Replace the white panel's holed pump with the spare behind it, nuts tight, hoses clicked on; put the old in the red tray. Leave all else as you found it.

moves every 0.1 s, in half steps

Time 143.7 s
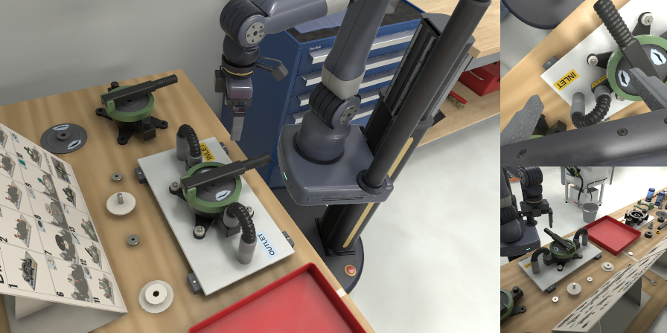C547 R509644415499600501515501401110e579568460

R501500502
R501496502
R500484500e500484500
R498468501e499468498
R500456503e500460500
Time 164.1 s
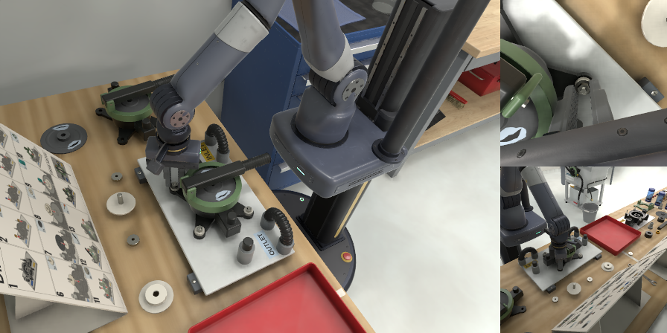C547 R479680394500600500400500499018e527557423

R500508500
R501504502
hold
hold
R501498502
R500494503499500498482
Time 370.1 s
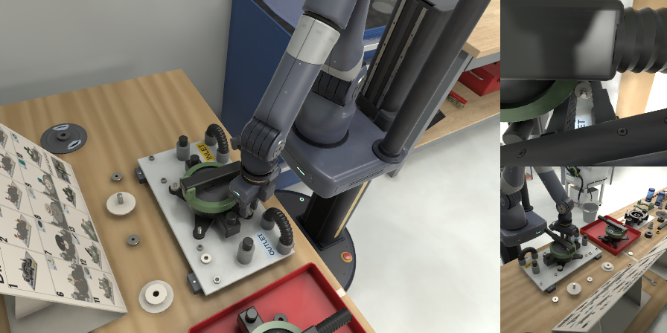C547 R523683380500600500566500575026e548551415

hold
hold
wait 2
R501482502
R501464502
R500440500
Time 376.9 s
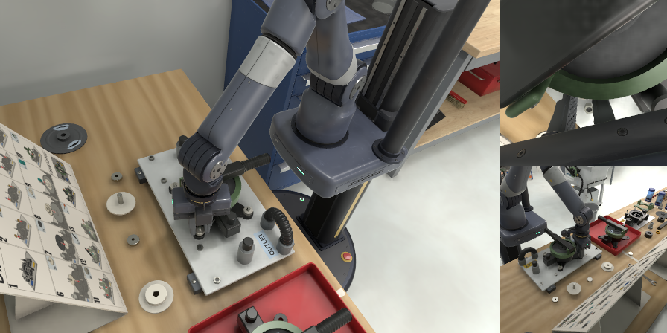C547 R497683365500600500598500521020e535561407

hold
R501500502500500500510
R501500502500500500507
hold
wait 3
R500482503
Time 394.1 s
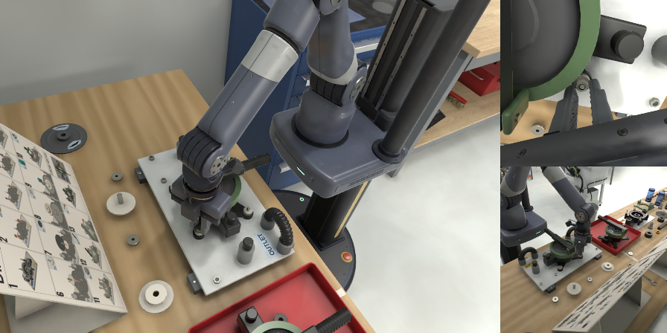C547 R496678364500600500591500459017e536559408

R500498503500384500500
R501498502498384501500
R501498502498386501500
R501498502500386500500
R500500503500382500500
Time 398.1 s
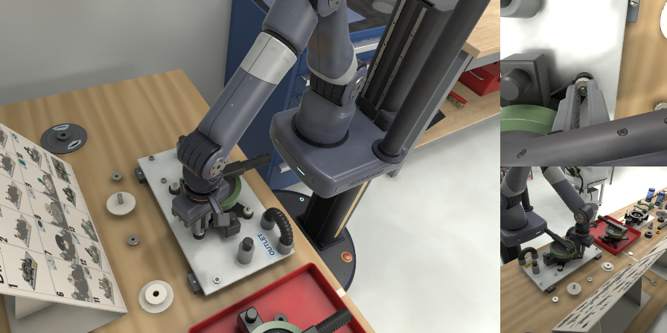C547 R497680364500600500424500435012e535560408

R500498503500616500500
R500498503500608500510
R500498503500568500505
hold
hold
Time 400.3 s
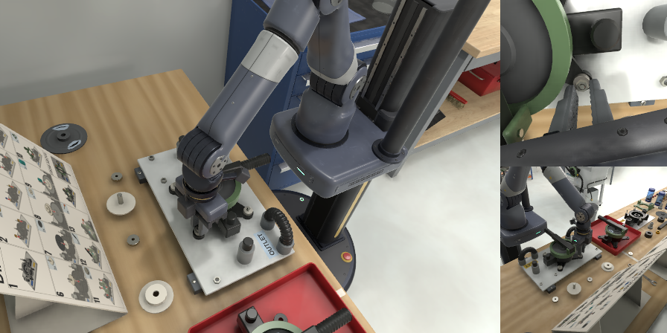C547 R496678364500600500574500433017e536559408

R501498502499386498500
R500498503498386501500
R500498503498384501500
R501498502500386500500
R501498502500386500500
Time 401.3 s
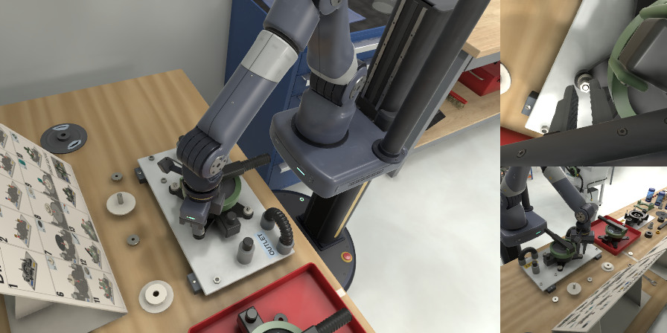C547 R496678364500600500524500597017e536559408

R501498504498384501500
R501500507500394500500
R501504507500434500500
R501508504
R501508502500496500500
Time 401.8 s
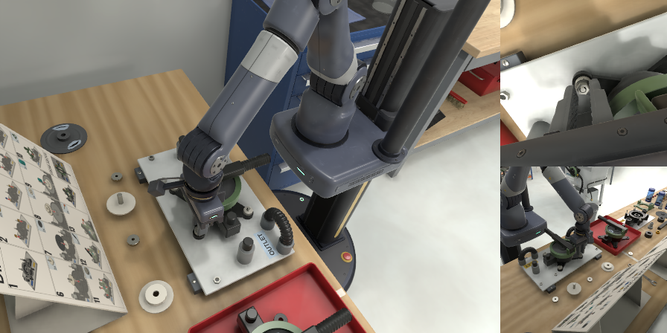C547 R497680365500600500453500588017e536559408

R501504502500500500491
hold
hold
hold
R500498503500508500500
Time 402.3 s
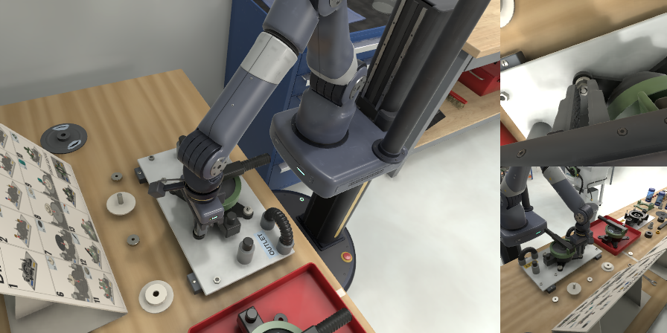C547 R497680364500600500453500588012e536559408

R500498503500548500500
R500498503500592500500
R500498503500612500500
R500498503500616500500
R500498503500614500500
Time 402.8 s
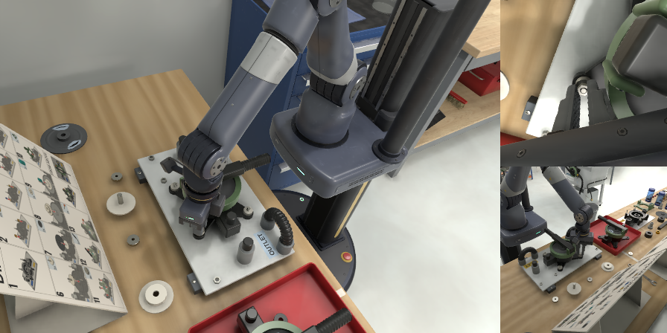C547 R497680364500600500530500595012e536559408

R500498503500614500500
R500498503500614500500
R500498503502616499500
R500498503502616499500
R500498503500616500500
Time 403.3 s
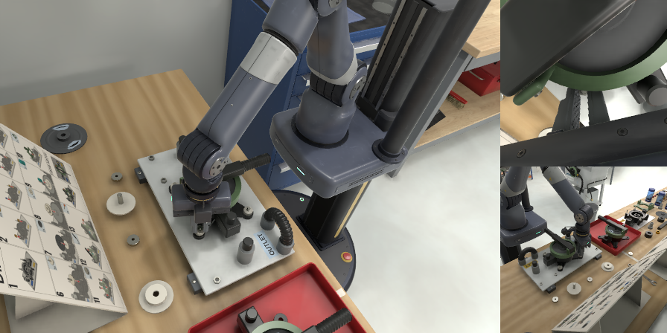C547 R497680364500600500600500507012e535560408

R500498503500616500500
R500498503500616500500
R500498503502616499500
R500498503502614499500
R500498503500614500500
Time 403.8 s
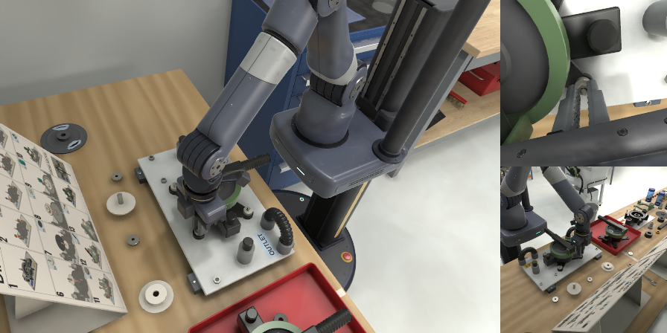C547 R497680364500600500552500415012e535560408

R500498503500614500500
R500498503500616500500
R500498503500616500500
R500498503500614500500
R500498503500614500500
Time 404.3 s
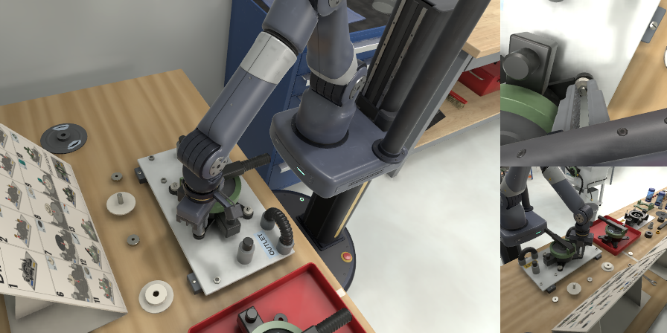C547 R497680364500600500459500409012e535560408

R500498503502616499500
R500498503502616499500
R500498503501616502500
R500498503501608502510
R500498503500568500505
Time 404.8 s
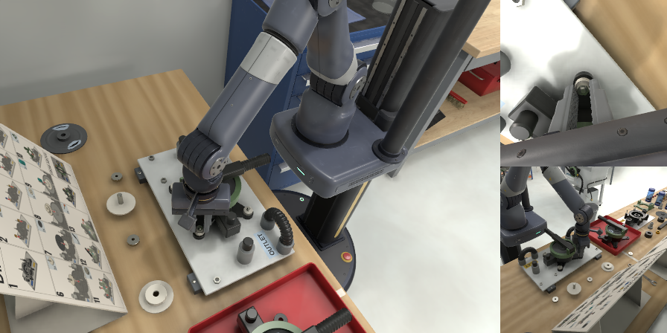C547 R496680365500600500400500499020e535560408

R501500502500524500500
hold
hold
hold
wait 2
R501492502500452500500
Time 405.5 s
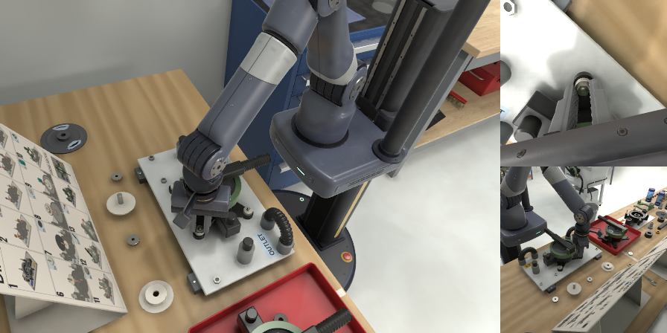C547 R497680364500600500400500503017e535560408

R501486502500402500500
R500488500498386501500
R499494498497386500500
R500498500499386498500
R500498500500386500500
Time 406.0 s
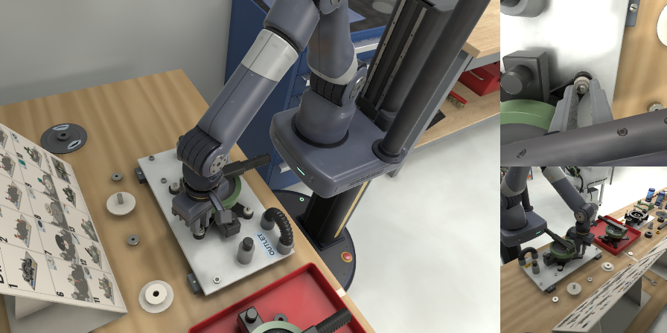C547 R496678364500600500435500424017e536559409

R500498500500382500500
R501498502500384500500
R500500503498386501500
R500498503498384501500
R500498503500384500500
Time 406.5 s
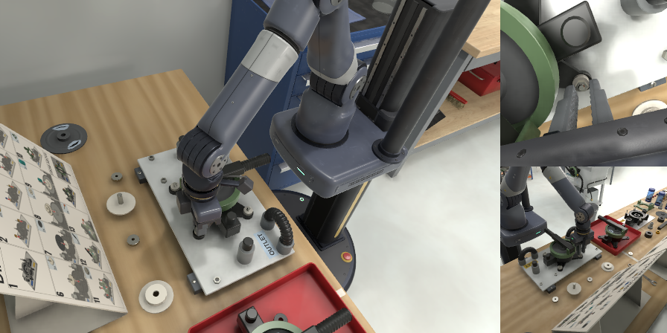C547 R496678364500600500548500412017e536559409

R501498502500386500500
R501500502500386500500
R501498502500384500500
R500498503498386501500
R500498503498386501500
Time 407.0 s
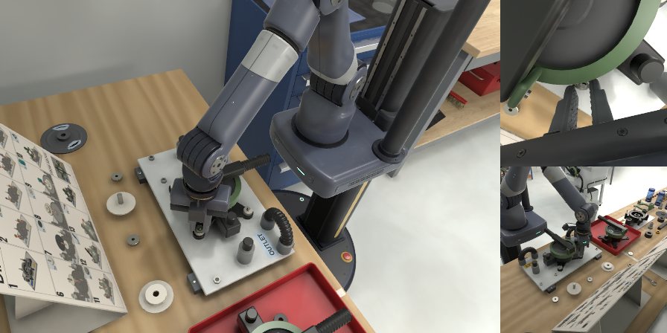C547 R496678364500600500600500502017e536559409

R501498502500384500500
R501500502500384500500
R501500502500386500500
R500498503500384500500
R500498503500384500500
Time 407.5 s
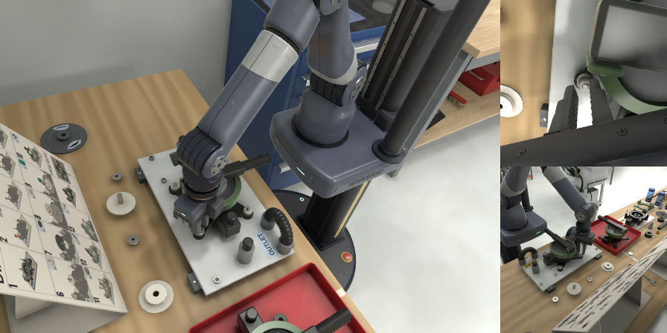C547 R496678364500600500545500589017e536559408

R500498503497384500500
R501498504497384500500
R502500506498392501500
R502506506500434500500
R501510504500476500500
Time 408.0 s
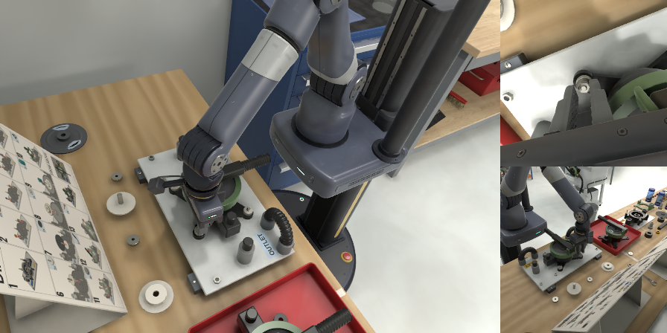C547 R497679364500600500454500589017e536559409

hold
R501502502500502500483
hold
hold
hold
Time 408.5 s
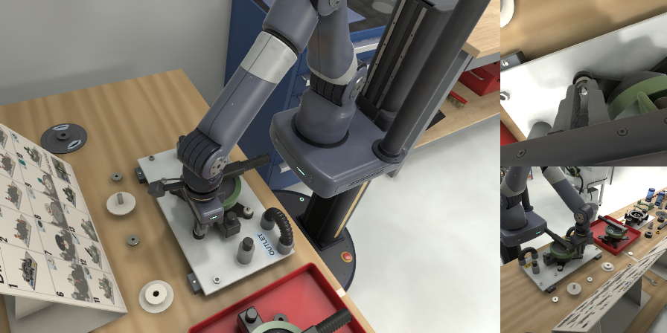C547 R497680364500600500453500588012e536559408

R500500503500508500500
R500500503500548500500
R500500503500592500500
R500500503500612500500
R500500503500618500500
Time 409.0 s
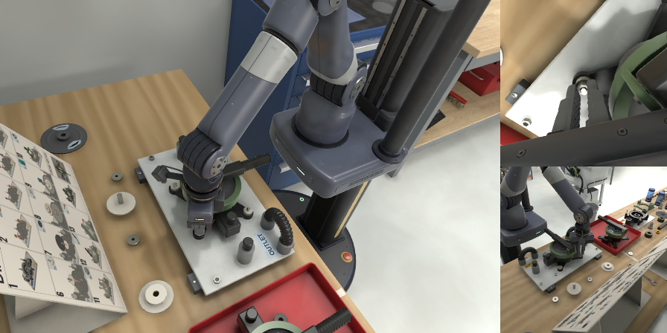C547 R497680364500600500509500600012e536559408

R500500503502618499500
R500500503502618499500
R500500503502618499500
R500500503502616499500
R500500503502616499500
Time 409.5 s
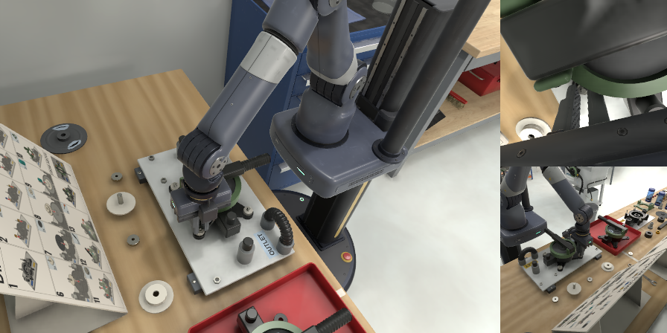C547 R497680364500600500589500546012e535559408

R500500503503616500500
R500500503503618500500
R500500503500618500500
R500500503500616500500
R500500503500616500500
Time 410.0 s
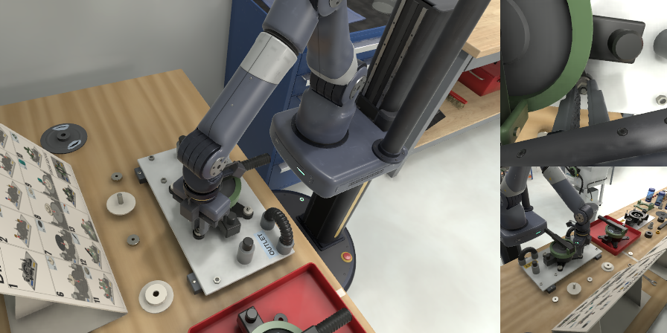C547 R497680364500600500574500433012e536560408

R500500503500618500500
R500500503500618500500
R500500503500618500500
R500500503500614500500
R500500503500594500500
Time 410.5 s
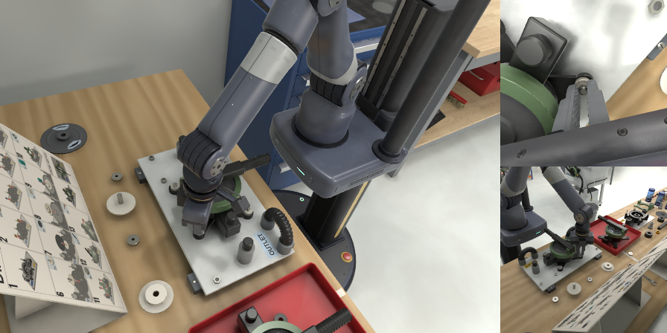C547 R497680364500600500473500404012e536560408

R501500502500568500500
R501500502500550500500
R501500502500538500500
R500500503500526500500
R500500503500518500500
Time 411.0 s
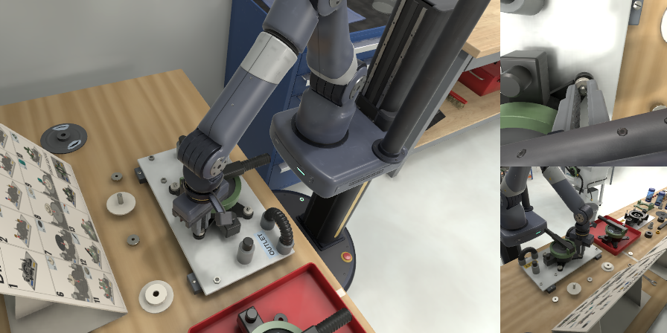C547 R497680364500600500434500425012e536560408

R500500503500512500500
hold
hold
R501500502500500500510
R501500502500500500505
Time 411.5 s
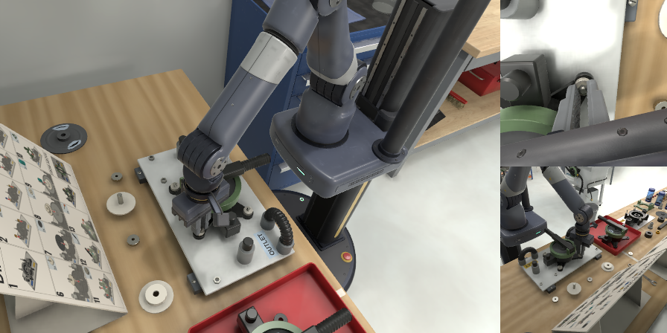C547 R497680364500600500430500428013e536560408

hold
R500498503
hold
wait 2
R501484502
R502474499500496500507
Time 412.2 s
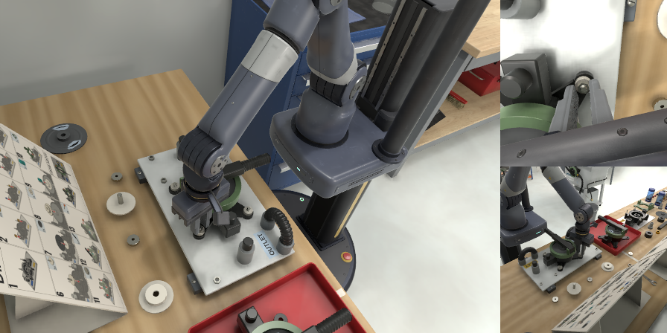C547 R497678364500600500431500428017e536559409

R505476493500480500500
R509486482500462500500
R515492470500438500500
R517496461500420500500
R521500455499410498500
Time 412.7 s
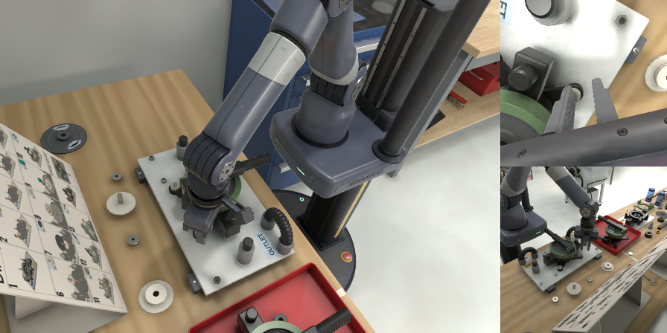C547 R500676357500600500477500403024e539559407

R521500455499408498500
R521498455500408500500
R519498454498408501500
R519500454497408500500
R519498457499410498500
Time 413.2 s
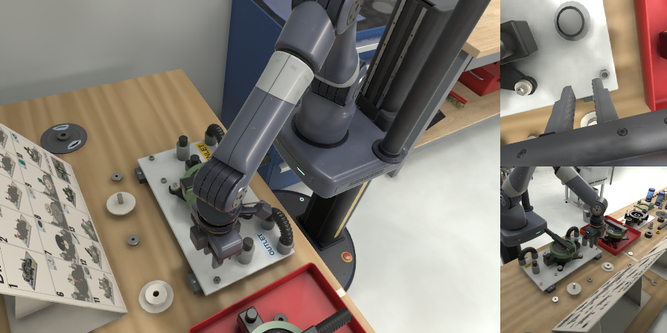C547 R505676343500600500560500420024e541562400

R518498462500420500500
R515500470498436501500
R509510482498462501500
R503516495500484500500
R500510500
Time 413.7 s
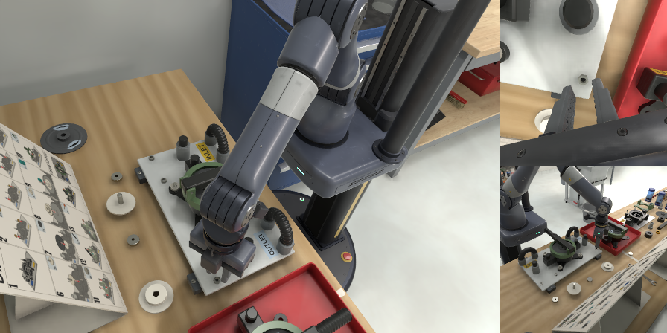C547 R508678337500600500587500451024e541566395

hold
hold
R500510503
R500520503500502500500
R501526504
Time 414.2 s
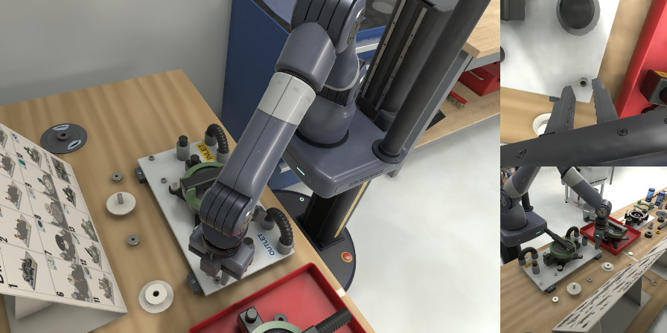C547 R508681337500600500587500450024e541567394

R500524503500502500500
R500518503
R500510503
hold
R500500503
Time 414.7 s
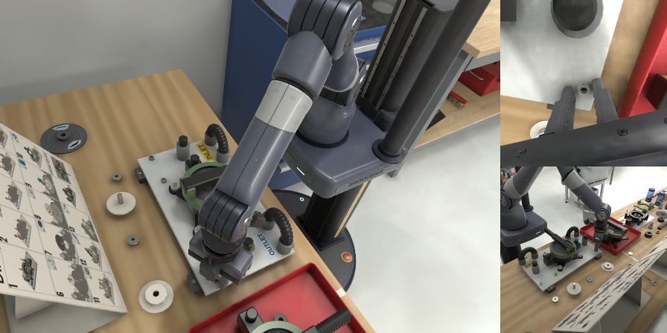C547 R508685338500600501586500449024e540569392

R500500503497500500485
hold
R501498502500500500500
hold
hold
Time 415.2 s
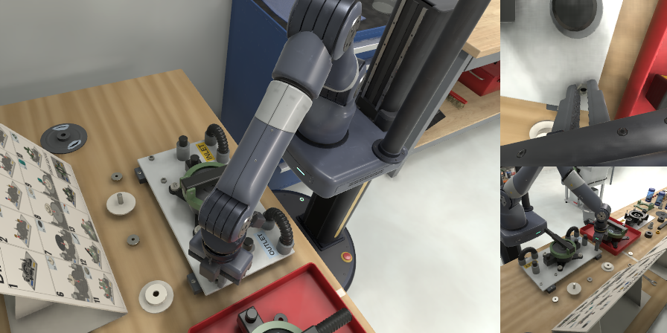C547 R508685337500600500586500449012e540569392

R500498503500500500496
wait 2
R500482503
R500462503
R500432503
R501416504500498500500
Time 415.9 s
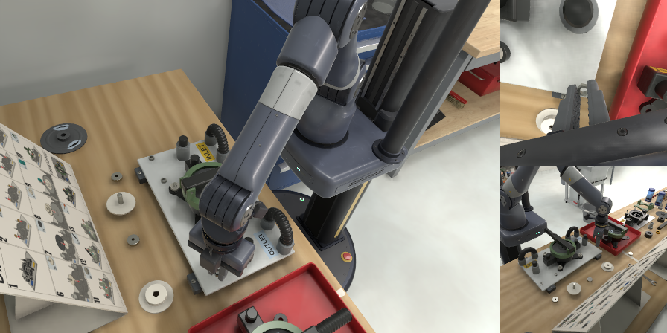C547 R508675338500600500586500449012e541566395

R504422512500486500500
R508444519500468500500
R512470534500442500500
R518490547500418500500
R520498553500408500500
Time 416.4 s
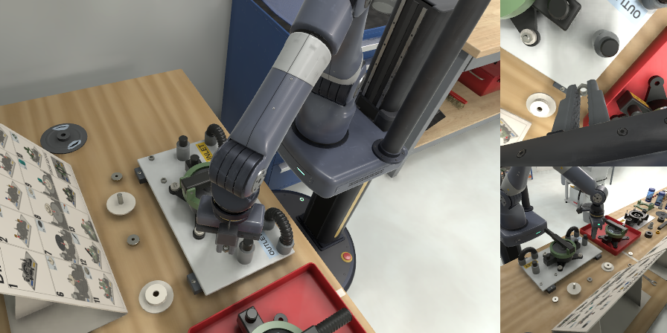C547 R511665346500600500600500498012e546557404

R518498555500404500500
R518498555500404500500
R519500556500402500500
R521500555500402500500
R520498553500402500500
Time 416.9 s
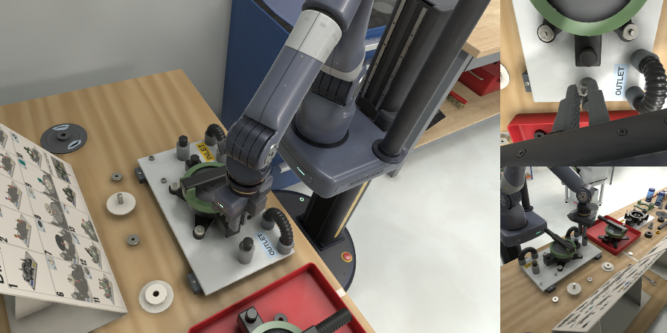C547 R516665359500600500569500572012e550551413

R519498556500402500500
R519498556500402500500
R521498555500402500500
R520500553500404500500
R517500550500410500500
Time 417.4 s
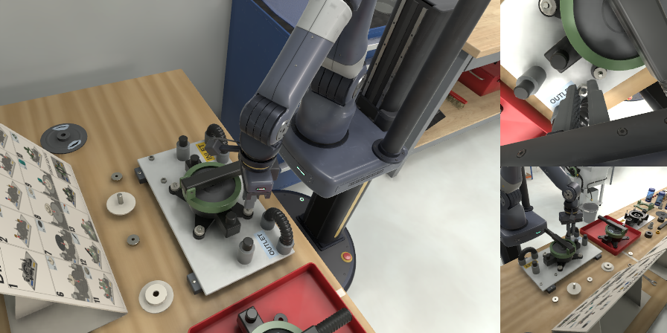C547 R522665375500600500475500597012e555546423

R515506544500420500500
R509526531500446500500
R505546516500472500500
R502548506500488500500
R500536503
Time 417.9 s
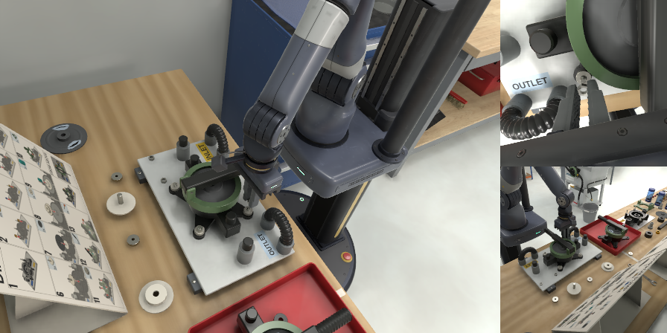C547 R523673380500600500443500582012e553547422

R500520503
hold
hold
hold
R500502500
R500506500
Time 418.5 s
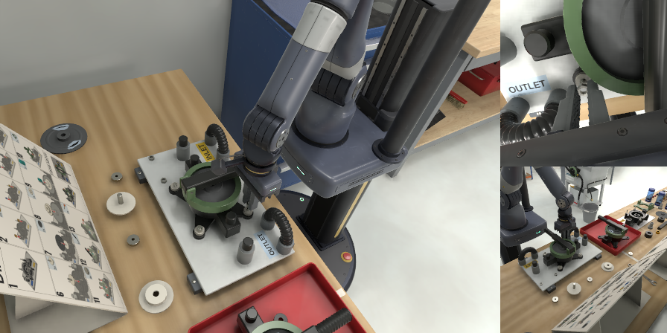C547 R523676380500600500443500582012e552548420

R501508502
R500508503
R500508503
R501508502
R501508502
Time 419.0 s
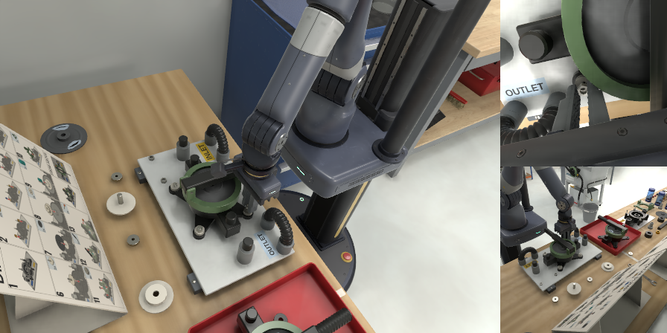C547 R523679380500600500443500582012e550549418

R500508503
hold
R500502503
hold
hold
R500500503500548500500
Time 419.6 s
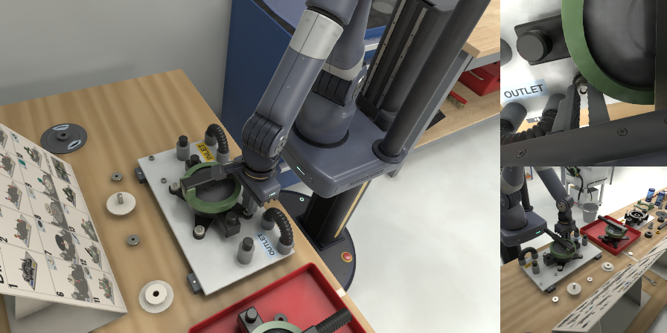C547 R524680380500600500443500582012e550549417

R500500503500596500500
R500500503500612500500
R500500503502614499500
R500500503502616499500
R500500503500616500500
